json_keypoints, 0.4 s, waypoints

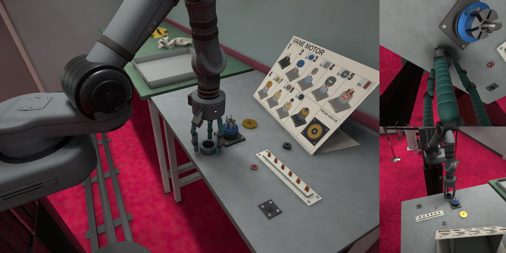R 491 21 23, 0 0 -100, 99 -12 0, 71. Base. Camera 209 -477 535, 32 73 -60, 90 -43 -5
{"arm": {"points": [491.5, 20.7, 143.2, 446.0, 26.5, 23.3, 536.6, 15.2, 23.1]}, "base": [0.0, 0.0, 0.000]}

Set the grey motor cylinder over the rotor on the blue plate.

{"arm": {"points": [491.4, 20.6, 143.3, 458.2, 24.9, 23.4, 524.2, 16.7, 23.3]}, "base": [0.0, 0.2, 0.000]}
